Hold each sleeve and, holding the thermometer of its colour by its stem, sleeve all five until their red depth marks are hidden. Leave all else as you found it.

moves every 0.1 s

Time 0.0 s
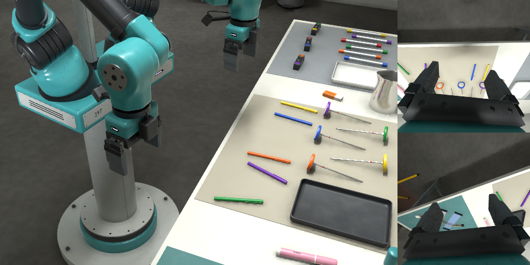C537 R469644420500600500555500583094 L527643521499600500555500583094

R500500500500500500485 L500500500500500500481
R503501502 L504501500
R508503505499500499460 L510504500500499500460
R518507510499501498460 L521509501500498499460
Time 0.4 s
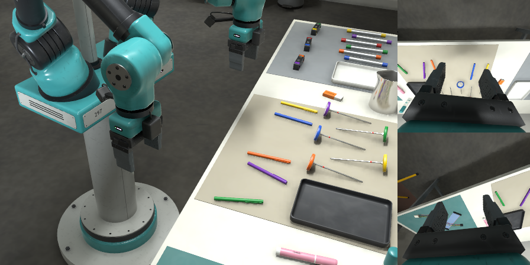C537 R471644422501600499555500583069 L530644521500600500554500584066

R528511517498502498460 L534513501499497498460
R535515522498502498463 L543517501499496498461
R538516524497502497500 L547518501499496498500
R540516524497502496500 L549519501499495498500
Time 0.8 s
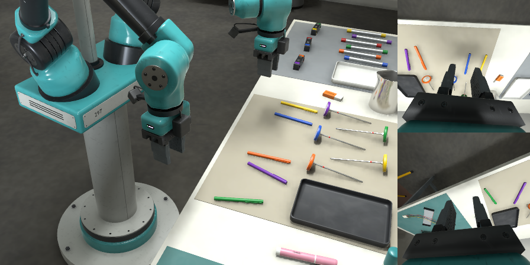C537 R487651431505600495558501581033 L549652521502600499549500587030

R541516525497502496500 L550519502499495498500
R540516524498502496500 L548519501499496498500
R540516525498502496500 L549519501499496498500
R540516525497502496500 L549519501499495498500
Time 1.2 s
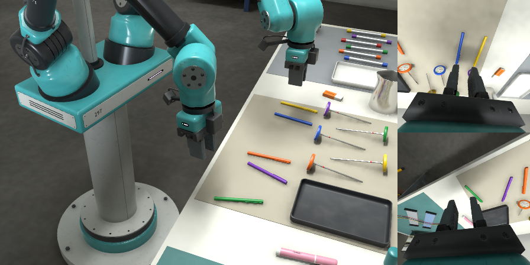C537 R502657441509599492561501580028 L568659521504600498544500590022

R542516525497502496500 L550520502499495497500
R540516524498502496500 L548519502499496497500
R541516525498501496500 L548518501499496498500
R539515524497501496500 L541516501499496498500
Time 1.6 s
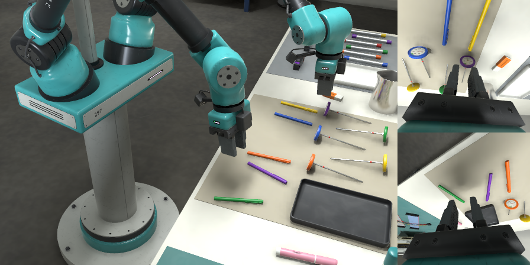C537 R523665453515598487563501578028 L592668522507600497537500593022

R539516524497502496500 L535514501500497498500
R533514521498502497500 L525509500500498498500
R528511517499501497500 L516506500
R521507512499501497500 L509503500499499499500
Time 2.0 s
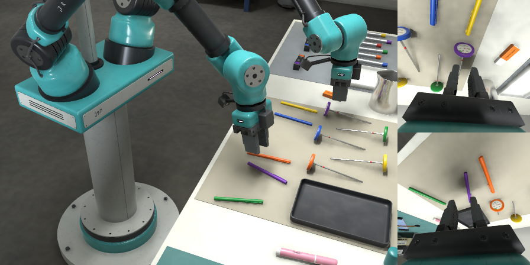C537 R537671462519597484565500576028 L601673522509600497535500594022

R513505507
R506503503
R502501501
hold
hold
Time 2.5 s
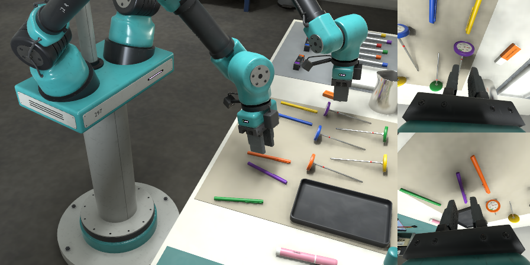C537 R539672463520597483565500576028 L602672522510599496534500594022

L500501500
R502505498 L501506499
R504512495 L502513498
R507522492 L502522496501500501500
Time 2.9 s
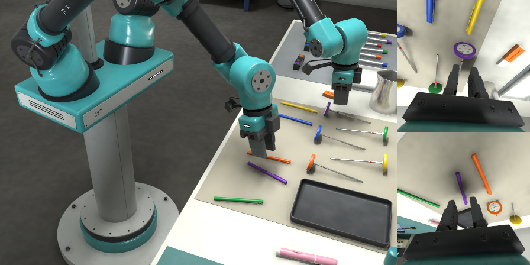C537 R540676462520597483565500576028 L602676521509599497534500594022

R508529490500500501500 L503529495
R508528491 L502528496
R506521494 L501521498
R503514497 L500514500
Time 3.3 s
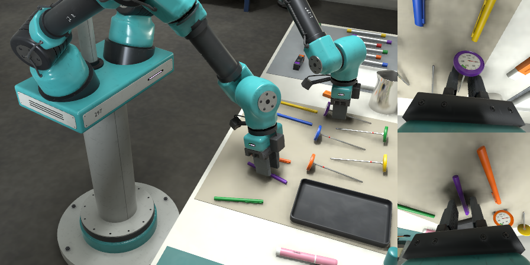C537 R543686459519597483565500576028 L603687520509600497534500594022

R501510499 L501509500
L500504500
R500501500 L500502500
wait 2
R500501500500500500492 L500501500500500500492
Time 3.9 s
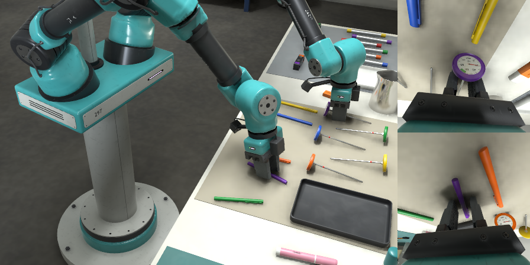C537 R544688459519597484565500576028 L603688520509600497534500594022

R500501500500500500472 L500500500500500500478
hold
hold
hold
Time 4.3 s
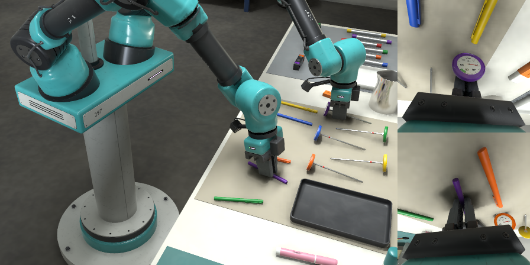C537 R544688459519597484565500576008 L603688520509600497534500594003

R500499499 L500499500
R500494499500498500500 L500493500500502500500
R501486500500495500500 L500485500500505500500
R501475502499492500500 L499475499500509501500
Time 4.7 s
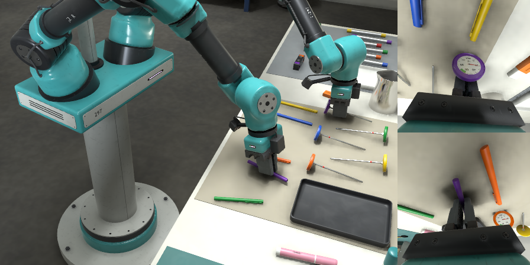C537 R544685458519597484562500578008 L603685520509600497537500593003

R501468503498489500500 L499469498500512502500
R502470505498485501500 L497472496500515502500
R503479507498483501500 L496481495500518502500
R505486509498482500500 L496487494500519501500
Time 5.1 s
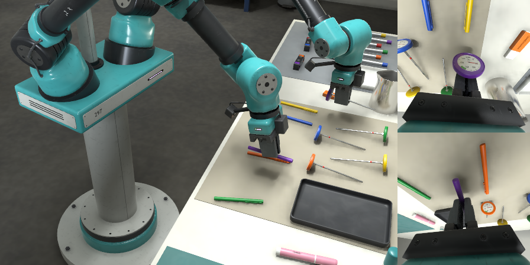C537 R544674460522597486547503588008 L602675519505600495554501584003

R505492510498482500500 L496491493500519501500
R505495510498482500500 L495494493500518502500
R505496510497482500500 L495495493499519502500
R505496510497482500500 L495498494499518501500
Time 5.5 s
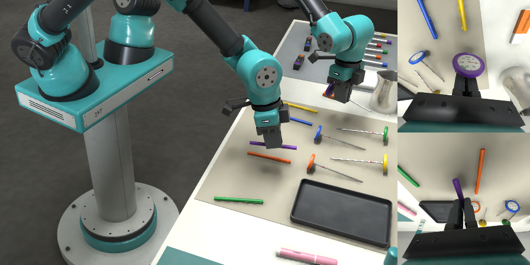C537 R546670464525596489521506598008 L600671516502600493576503565003

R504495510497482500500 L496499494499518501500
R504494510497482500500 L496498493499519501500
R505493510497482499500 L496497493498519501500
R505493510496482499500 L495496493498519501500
